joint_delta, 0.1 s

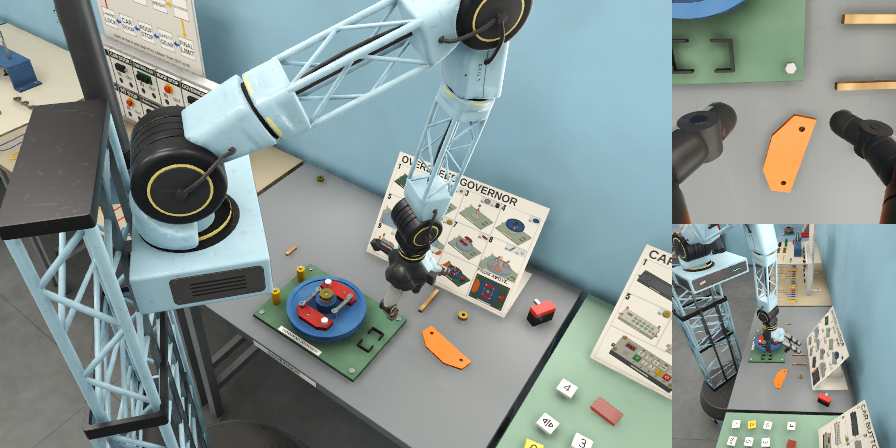R joints -2 61 7 128 -3 -12 -28, 496 109 120, 4 13 -99, 80 59 10, 72, tips 0 -49 176, 30 124 157, 0 47 178, -30 125 157. Torso joints 811. Base. Camera 132 -741 1151, 17 73 -66, 97 -22 0

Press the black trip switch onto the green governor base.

R566504524436493571515499t500501500i500500500r500500500 B500500500
